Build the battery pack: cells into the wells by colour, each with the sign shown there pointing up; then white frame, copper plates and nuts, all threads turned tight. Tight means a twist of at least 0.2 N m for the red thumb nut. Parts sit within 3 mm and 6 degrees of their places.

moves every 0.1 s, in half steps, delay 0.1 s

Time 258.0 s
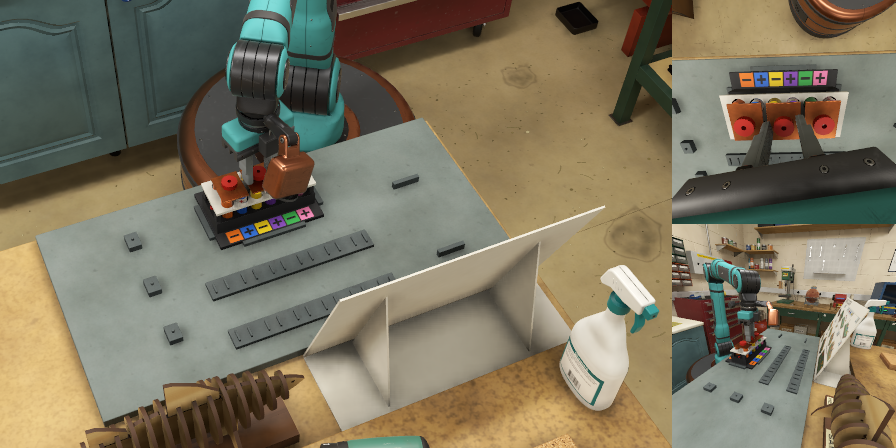C550 R481827555500600500574501567033

R500498502500354500500
R500496502500354500500
R501496502500354500500
R501496502502354500467
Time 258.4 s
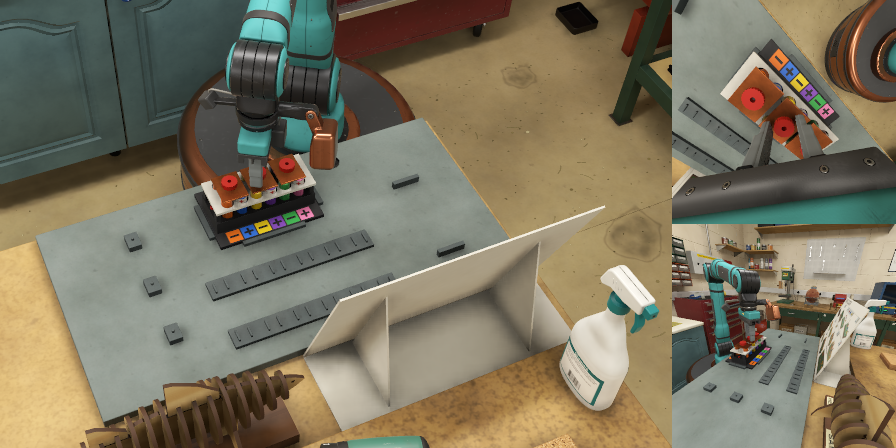C550 R481828555500600499502501600033

R501498502502410500500
R501498502502498500500
R501498502500582500500
R501498502500628500500
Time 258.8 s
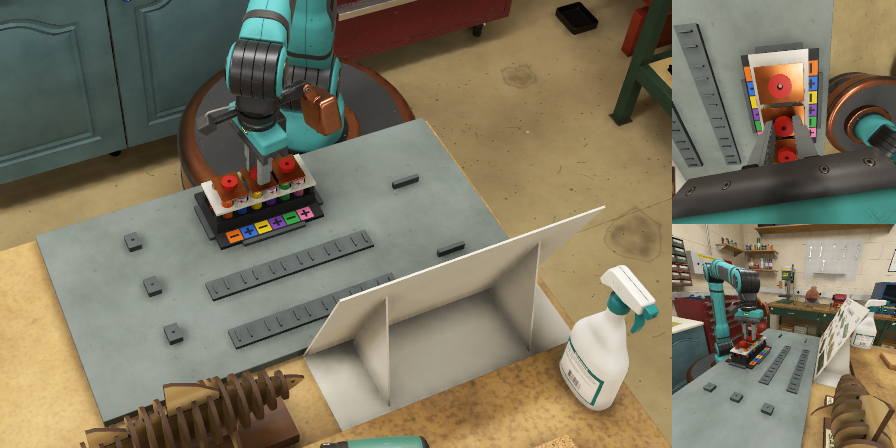C550 R481827555500600499448500585025

R501498502500642500500
R501498502500646500500
R501498502500646498500
R501498502500646498500
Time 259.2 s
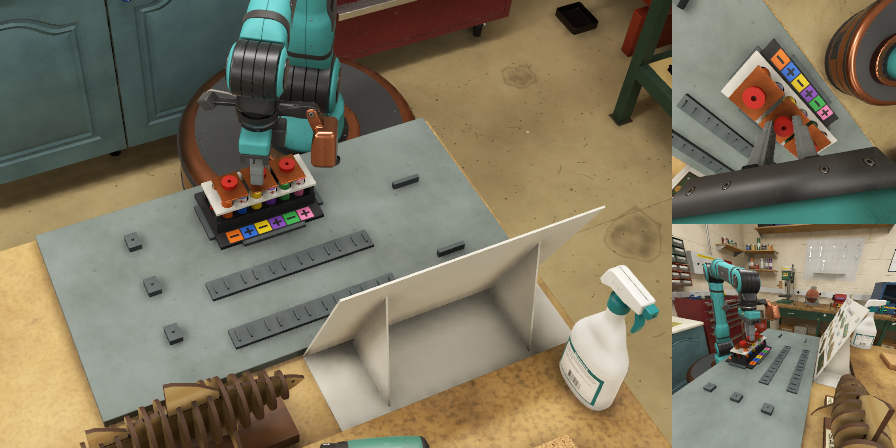C550 R481827555500600500518500598025

R501498502500646498500
R501498502500646500500
R501498502500646500500
R501498502500646500500
